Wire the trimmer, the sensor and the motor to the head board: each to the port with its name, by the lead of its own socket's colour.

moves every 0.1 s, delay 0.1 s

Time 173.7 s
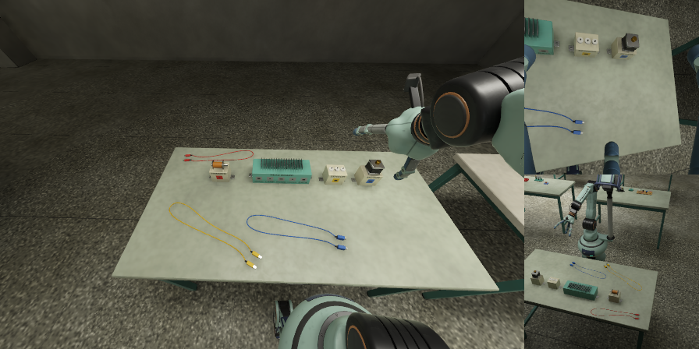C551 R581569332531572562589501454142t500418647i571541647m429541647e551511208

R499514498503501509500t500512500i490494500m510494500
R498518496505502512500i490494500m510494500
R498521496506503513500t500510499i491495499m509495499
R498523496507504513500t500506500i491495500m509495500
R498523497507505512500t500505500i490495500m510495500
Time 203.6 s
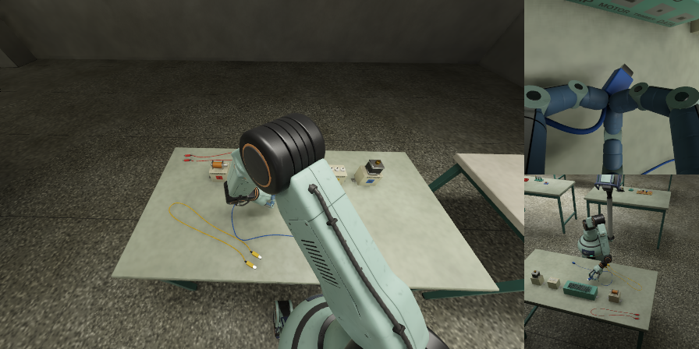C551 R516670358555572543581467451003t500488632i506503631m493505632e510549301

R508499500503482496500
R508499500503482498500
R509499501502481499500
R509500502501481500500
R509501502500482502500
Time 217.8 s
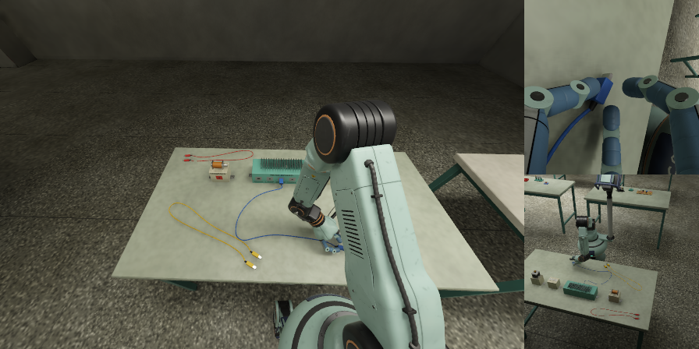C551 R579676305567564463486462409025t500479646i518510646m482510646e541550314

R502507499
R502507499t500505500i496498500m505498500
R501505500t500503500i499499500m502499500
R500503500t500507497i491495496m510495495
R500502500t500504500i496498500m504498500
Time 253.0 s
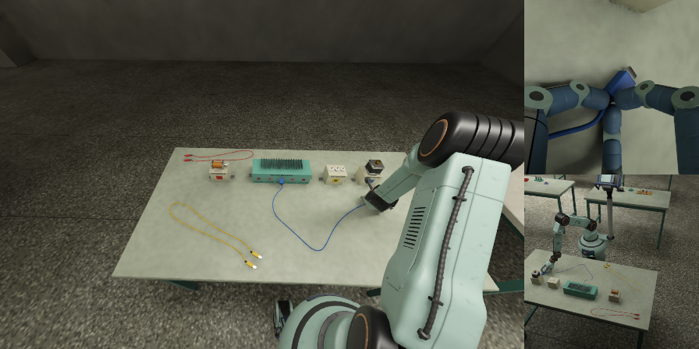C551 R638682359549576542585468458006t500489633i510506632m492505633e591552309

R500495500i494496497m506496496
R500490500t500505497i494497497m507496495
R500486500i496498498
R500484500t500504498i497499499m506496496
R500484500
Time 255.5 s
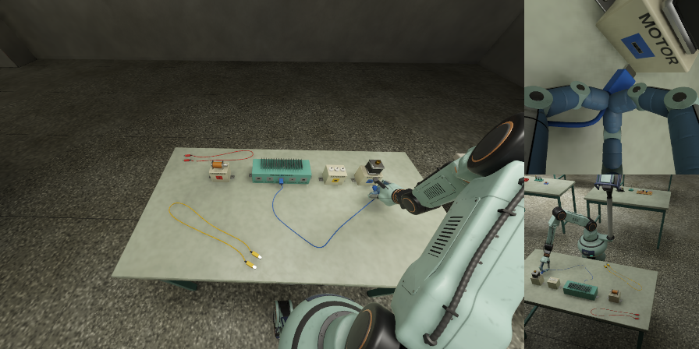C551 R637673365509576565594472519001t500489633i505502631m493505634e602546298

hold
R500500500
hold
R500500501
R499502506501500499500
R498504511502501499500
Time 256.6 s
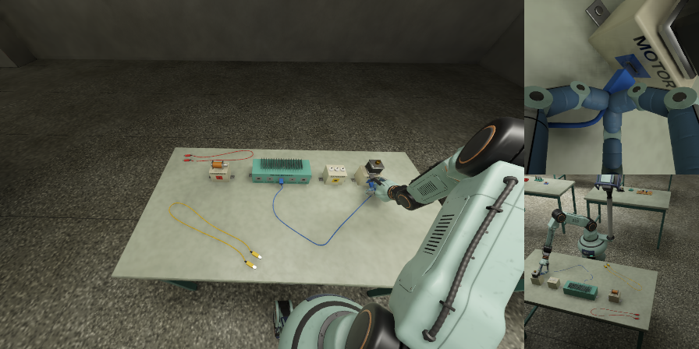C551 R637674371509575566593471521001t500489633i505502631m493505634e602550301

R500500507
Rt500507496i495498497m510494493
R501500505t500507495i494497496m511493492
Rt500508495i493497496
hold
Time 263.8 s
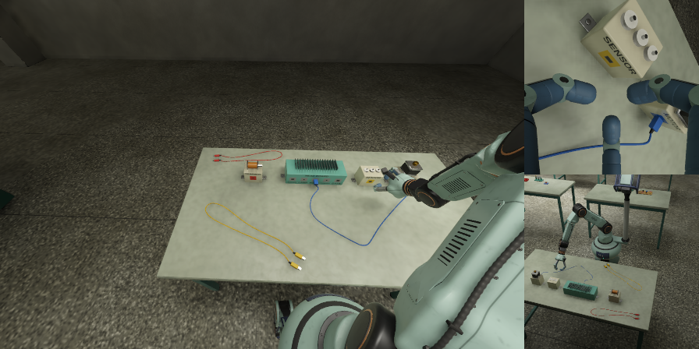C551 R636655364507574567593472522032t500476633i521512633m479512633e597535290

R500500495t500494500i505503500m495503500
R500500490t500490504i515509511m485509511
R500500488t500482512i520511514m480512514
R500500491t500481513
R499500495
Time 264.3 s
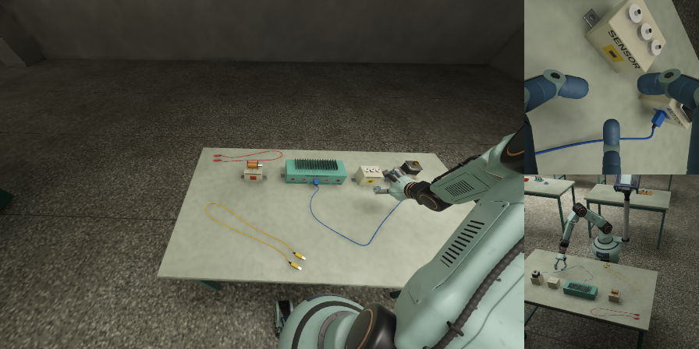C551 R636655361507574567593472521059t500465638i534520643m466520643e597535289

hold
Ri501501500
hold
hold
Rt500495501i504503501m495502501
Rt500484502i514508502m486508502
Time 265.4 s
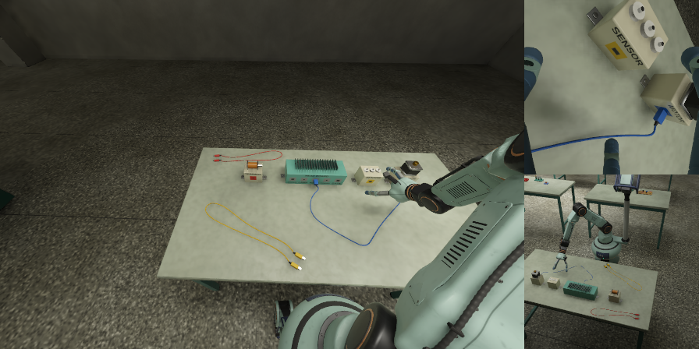C551 R636655359507574567593472521142t500421648i569540648m431540648e597534288

Rt500500499
R500499499t500507500i495497500m505497500
R496496496498498497500t500513500i490494500m510494500
R491493492497495493500t500512500m509495499
R484492489494491489500t500509500i492495499m508495499
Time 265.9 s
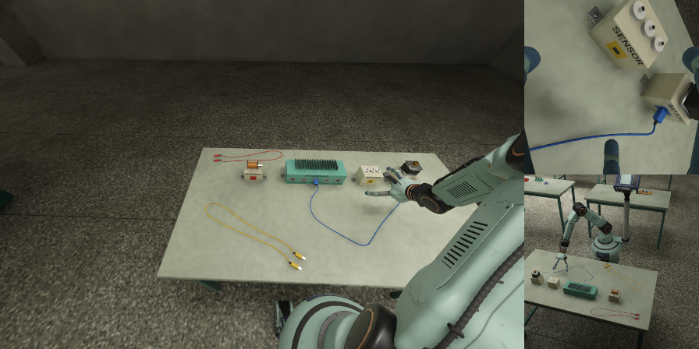C551 R635655358508575566593470523135t500425647i565538648m435537648e596533288

R479494488492487486500t500506499i491495499m509495499
R476497487490484484500t500505500i491495500m510494500
R474498487488482483500t500505500i490494500m511494500
R473499487487480483500t500507500i490494500m511494500
R472500486486479485500t500508500i490494500m511494500
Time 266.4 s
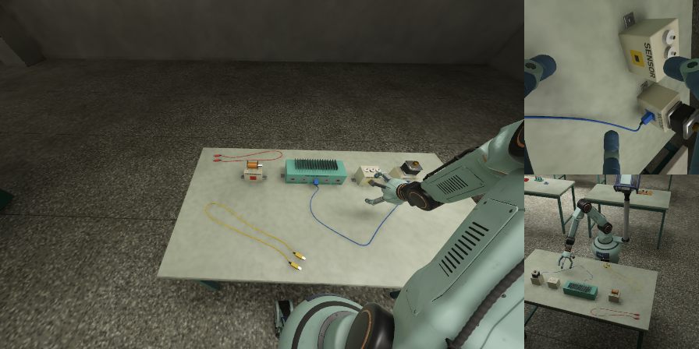C551 R624652352514582556573453550104t500437647i551530647m450529647e586525284

R472501486486478486500t500508500i490494500m511494500
R473502487487478486500t500508500i490494500m511494500
R474502488487477487500t500508500i490494500m510494500
R473503487486476488500t500508500i489494500m510494500
R475503488486477489500t500512500i489494500m510494500
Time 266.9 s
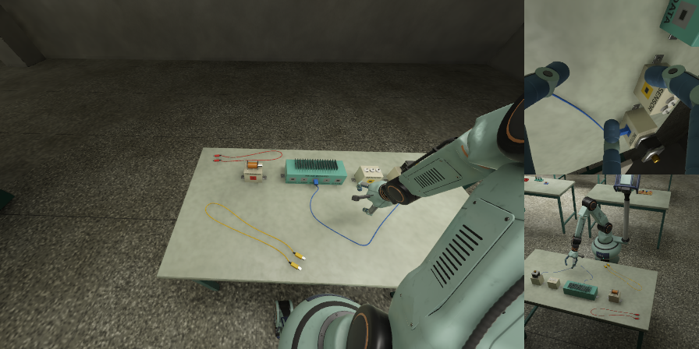C551 R609652344517590541530455584072t500449647i536521647m466520647e575521282

R476504489487478490500t500512500i489494500m510494500
R475504489487477490500t500512500i489494500m510494500
R475504488486476491500t500512500i490495500m506497500
R475504488486476491500t500512500i495497500m505497500
R476505488486476491500t500512500i497498500m503498500
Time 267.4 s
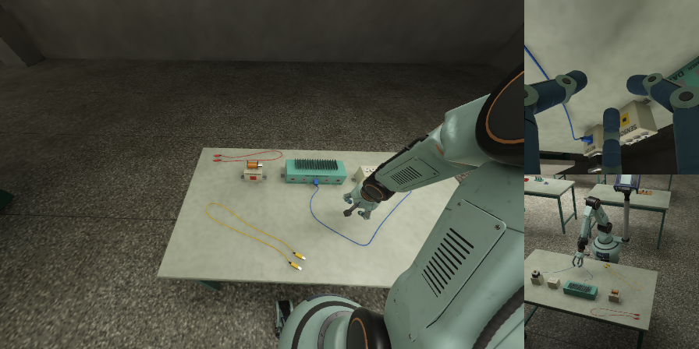C551 R596654337522594526482477596037t500467647i520512647m480512647e567519281

R476504489485475492500t500503499i494496498m506496498
R476504489485475493500t500513494i480489489m520489489
R476504489485476494500t500504499i496497498m504498498
R477504489485476495500t500513495i488493492m512493493
R477504490484476496500t500496503i510506505m490506505
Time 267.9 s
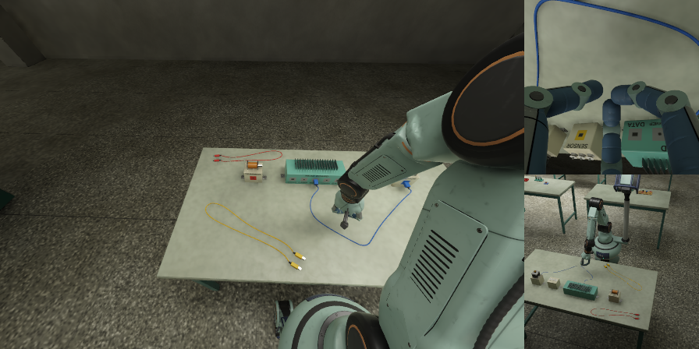C551 R583656331528595512439508579006t500483643i507504642m493504641e560519283

R477505490483475497500t500496503
R477505490484476497500
R477505489483476498500
R478504489483476499500
R478504490483476499500
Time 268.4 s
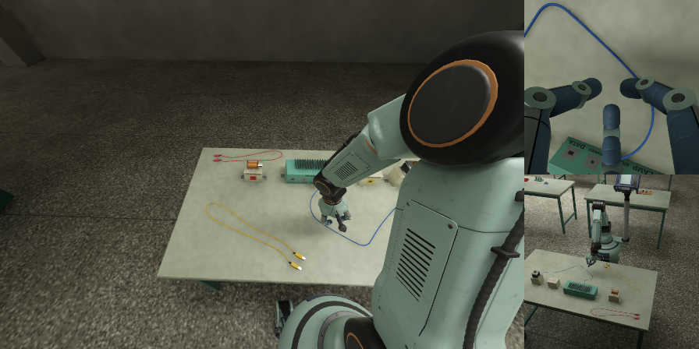C551 R570659324533594496413532537022t500480646i516509646m484509646e552522288

R478505490482477500500
R477506490481477501500
R478506490481478501500
R477505489481478502500
R478506489480478503500
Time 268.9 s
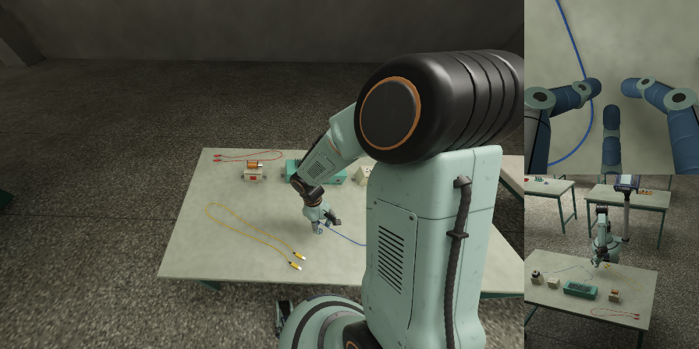C551 R557661318538590480408536484023t500480647i516509647m483510646e543527294

R478506489479478504500
R478507490479480505500
R477507490479481506500
R477508489479481507500
R478508488478482507500
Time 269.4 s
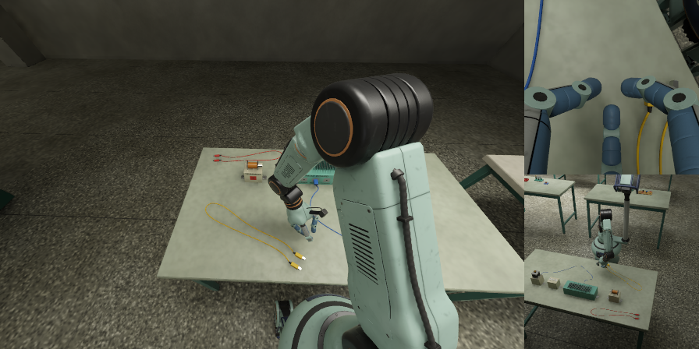C551 R545664312544582462422513439023t500480647i516509647m483510646e533535300

R479509489478484508500
R480510489479485509500
R483510489481487508500
R487510491484491507500
R492510493488494505500
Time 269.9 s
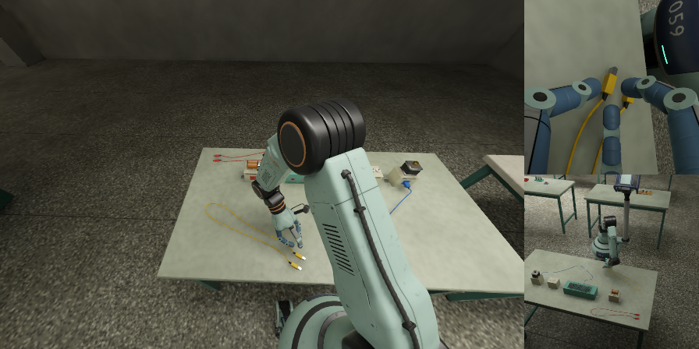C551 R534669305547570446445475420023t500480647i516509647m483510646e523546306

R496510494492496503500
R499506497496499501500
R500502499
R500500500500500500500
hold
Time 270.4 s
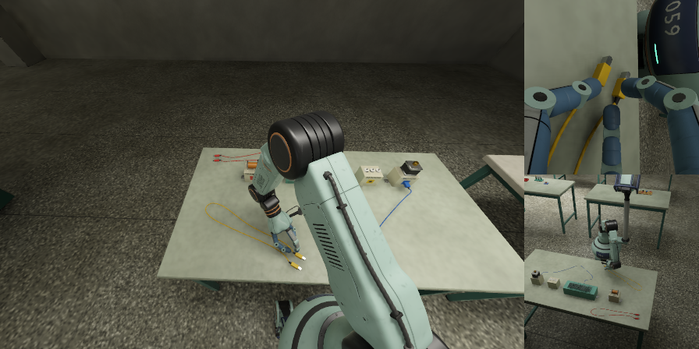C551 R532673302547564440452462421023t500480647i516509647m483510646e520553310

R501500500
R504504497
R507508494500501500500
R507510494
R506509495
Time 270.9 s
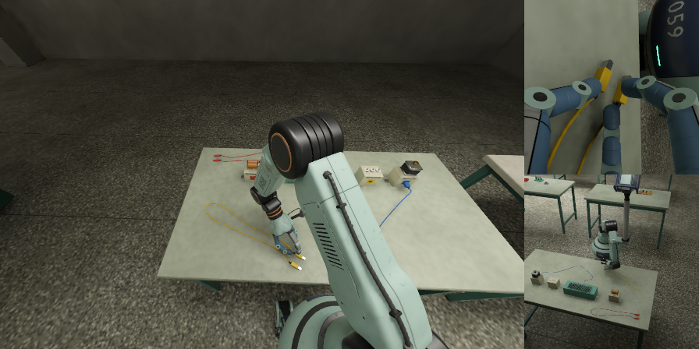C551 R534675301547564439451462422023t500480647i516509647m483510646e521554310

R504508497
R502508498
R501508498
R501507498t500505500i496498500m503498500
R501505499
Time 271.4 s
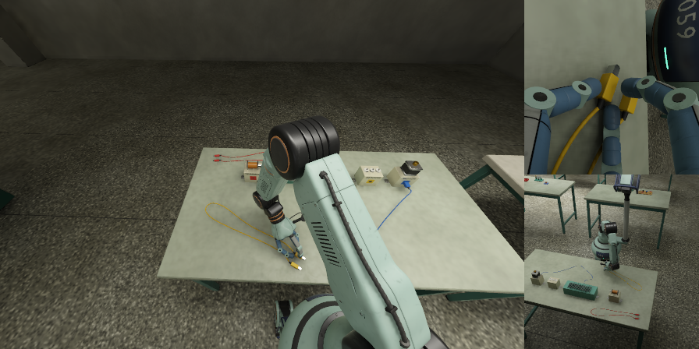C551 R535680299547564439451462422023t500480647i516509647m483510646e520557312

R500503500t500505500i496497500m504498500
R500502500t500505500i496497500m504498500
R500503500t500502499i497498498m503498498
Rt500506497i491495495m509494495
Rt500510494i486493491m514490491
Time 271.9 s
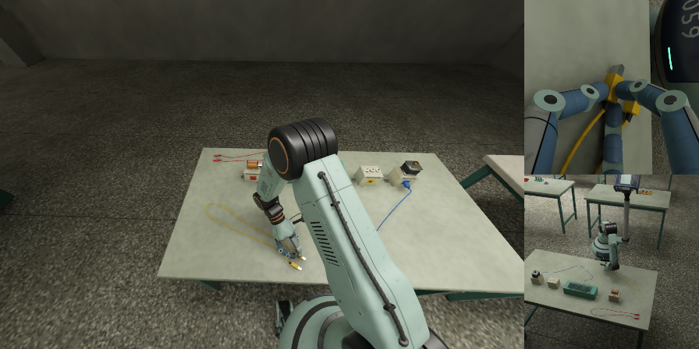C551 R535681299547564440451462422011t500488646i511506646m487510646e520558313

Rt500510495m514490492
Rt500505498i492496496m508493496
R500498500t500503499i494497498m505495497
R500495500
R500490499t500504498
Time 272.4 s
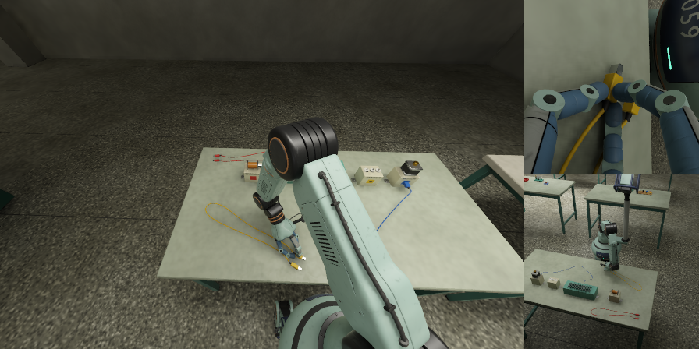C551 R535680299547564439451462422009t500488646i508504645m488509646e520558313

R500486500t500505498i496498498m507494497
R500485500t500506497i495498497m508494496
R500485500
R500488500
R500491500
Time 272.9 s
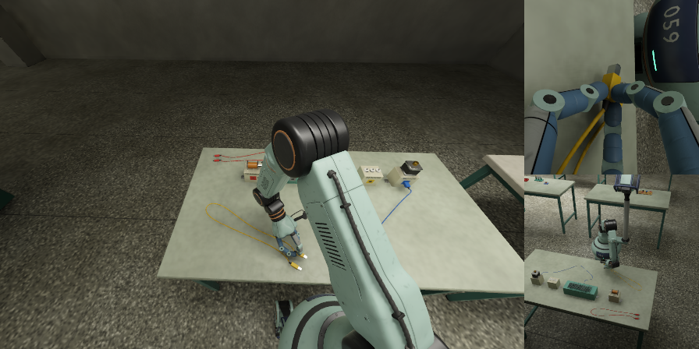C551 R535673299547565440451462421008t500488646i507504644m488509646e522552310

hold
R500499500
hold
hold
R504496502501505498500
R509492504501510496500
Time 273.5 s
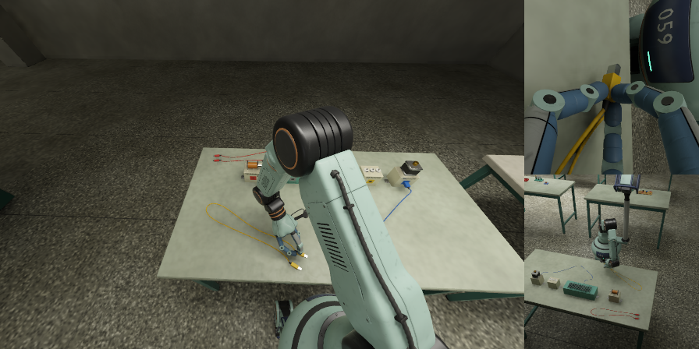C551 R536671299547564439450462422008t500488646i507504644m488509646e522550309

R514491507502515495500
R517493509503520493500
R521494510502524491500
R524495511502526490500
R525495512501527490500
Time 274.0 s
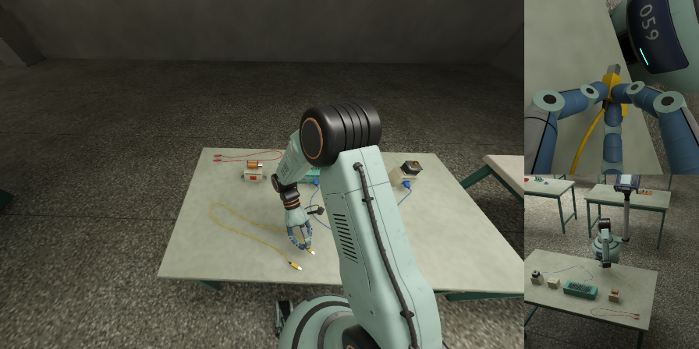C551 R544667303531562428422473444008t500488646i507504644m488509646e534549312

R525496512501528490500i497497498m508493495
R524497512500527490500
R524497512499527489500t500507497i496497498m509493495
R524498512498527489500t500508496i493497496m510493494
R525498512497526490500
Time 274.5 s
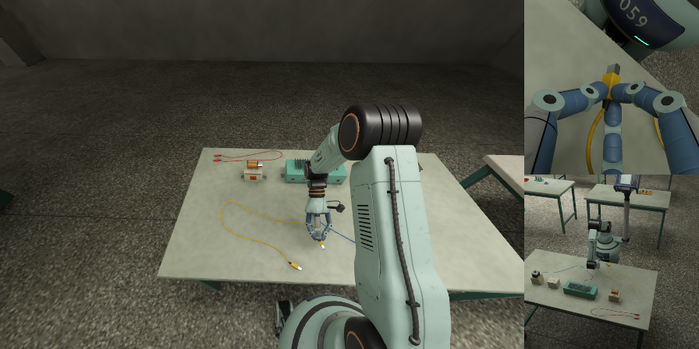C551 R557665309501559419401492492008t500488646i507504644m488508646e554552317

R525498512496527491500
R524499511496527491500
R525499511495527491500
R525499512494527491500
R525500512494527492500
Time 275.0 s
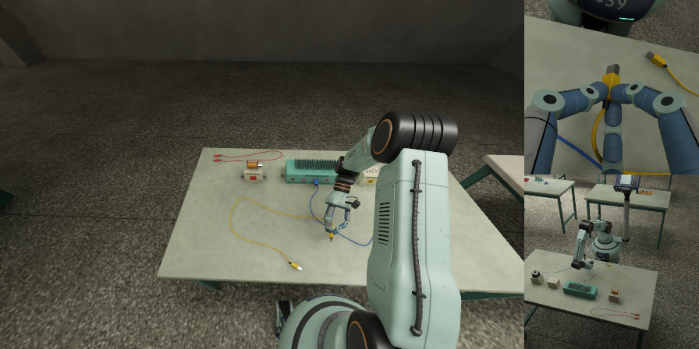C551 R570664316469555422410510543007t500488646i507504644m488509646e573557318

R524500511493527493500
R524500511492527493500
R524500512492527494500
R525500512492527494500
R525501511491527495500
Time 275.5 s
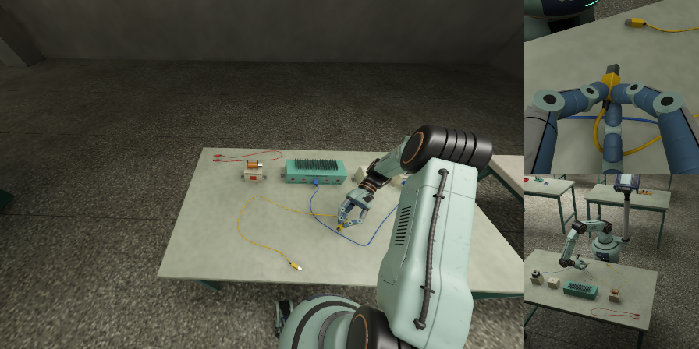C551 R583664323439551439446530579007t500488646i507504644m488509646e591563315

R524501511490527496500
R524501511490528497500
R524501511490528498500t500510496i491495495m512491493
R525502512491527498500t500511495i490494494m514490492
R524502512490527499500t500512494i489494493m515489491
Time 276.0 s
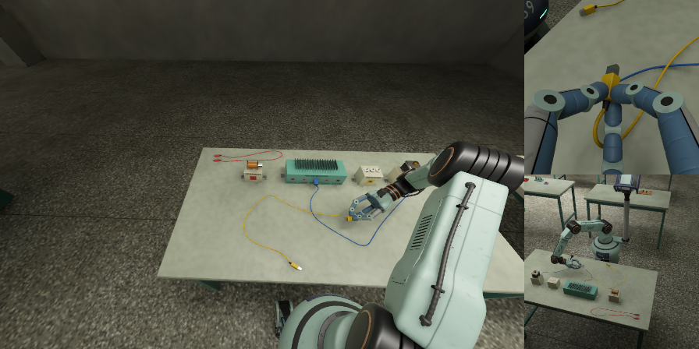C551 R596664330417547468493548588007t500488646i506504644m488509646e607569308

R524502512490528500500i489494493
R523502512490528501500t500513494
R523502512490528502500
R523503512491527503500
R523503512491527503500
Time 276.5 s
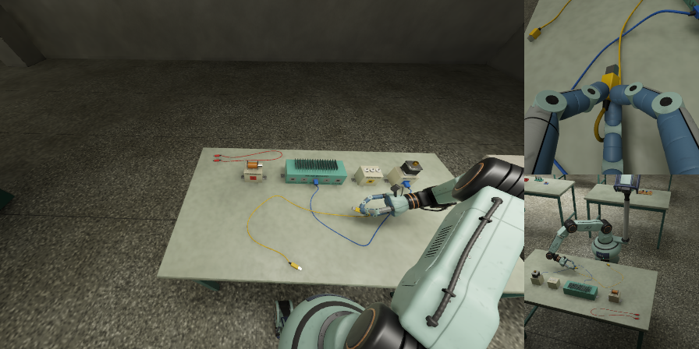C551 R609665338410542506535564569006t500489646i506503644m489509646e619573300

R523503513491528504500t500513493i489493493m516489490
R523503514491528505500
R523505514491528506500
R522505515492527506500
R522505516493528506500
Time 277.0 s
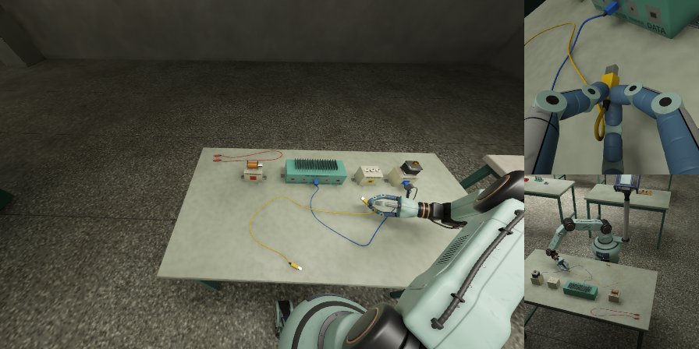C551 R622667346419538545554578532005t500489646i506503644m489509646e626574292

R522505516494528507500
R520506517494526507500
R519507519495524507500
R516508519497521506500
R512508518498516505500
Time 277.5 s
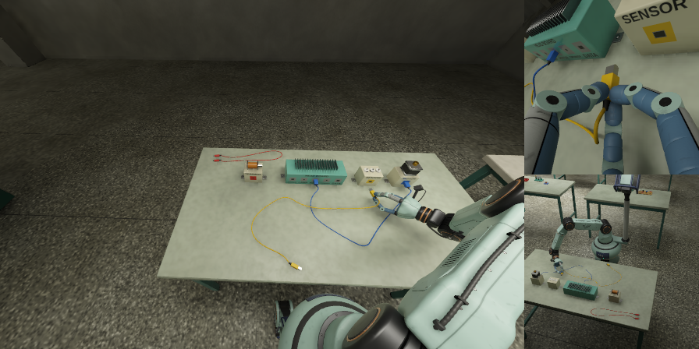C551 R634670357444535575550587497005t500489646i506503644m489509646e628574289

R507506515498510503500
R504505512499506501500t500509496i493496496m511491494
R501503507
R500501502t500509495
Rt500510495
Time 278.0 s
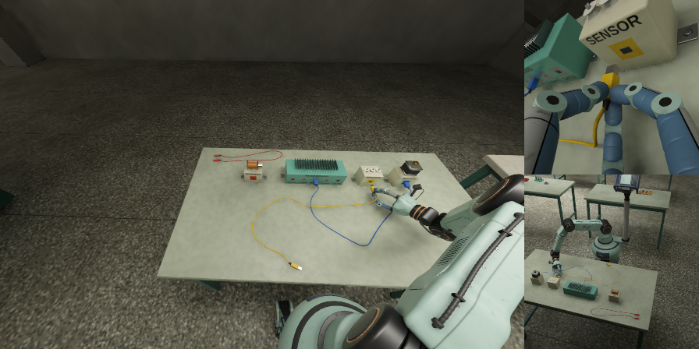C551 R637673363453535581545588488006t500488647i506503644m489509647e627576292

hold
R500500501
R503502506498502501500
R505504510497503502500
R504504511498502501500
R502502510499501500500
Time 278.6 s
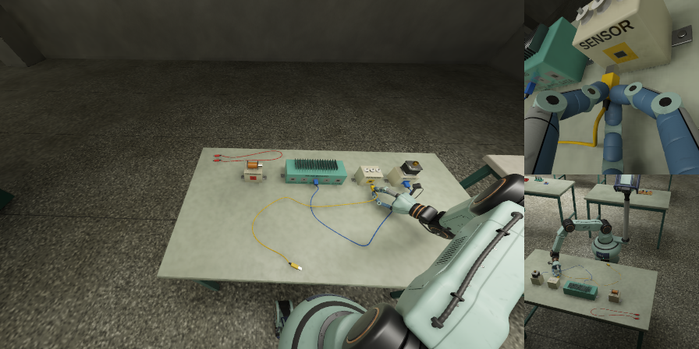C551 R638674366454536581544589485006t500488647i506503644m489509647e627577293

R501500508
R501500507
R500500507
R500500505
R500500504i492495495m513491492
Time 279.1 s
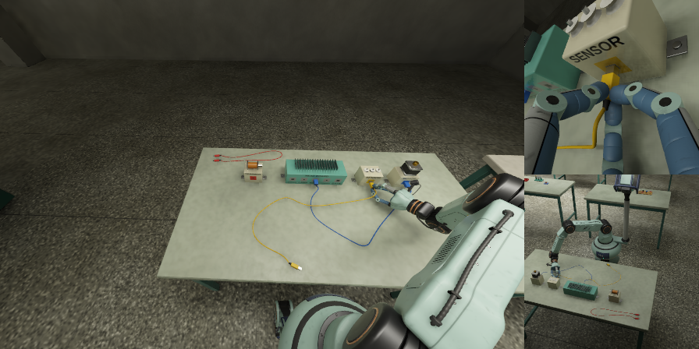C551 R639674370455537581544589484006t500489647i505503644m489509647e626578294

R500500503t500506497i497498499m508493496
Rm507494496
hold
R500500502500502500500i497498498
R499500502500507497500t500507497i496497498m509493495
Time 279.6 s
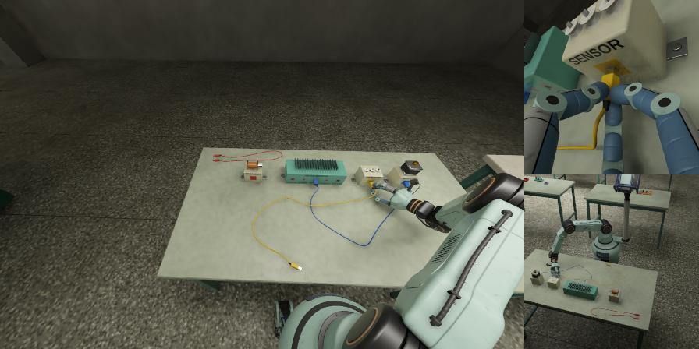C551 R639674371455537581544589484006t500489647i505504645m488509647e626579295

R497499501500513494500t500508496i495496497m510492494
R496498500500516493500t500509496i494496496m511491494
R496499500500517493500t500510495i493495495m512491493
R497499500499517492500i492495494m513490492
R497499500499517492500
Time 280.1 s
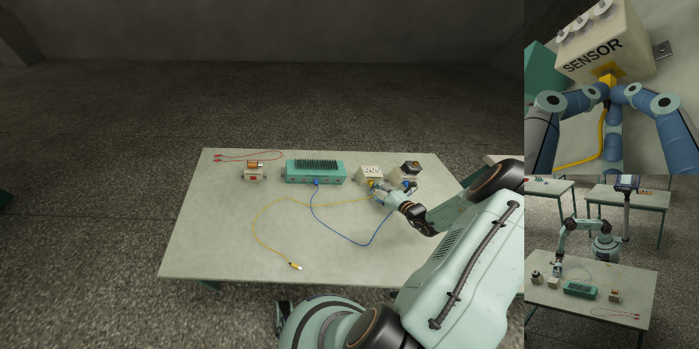C551 R639674371481540590547584472005t500489647i505503644m489509647e621570296

R498499500500516492500t500511494i490494494m514489491
R498499500500514493500t500512493i490494493m515489490
R499499500499509496500t500513493i489493492m516488490
Rt500514493i488493491m517487489
Ri487492491m518487489
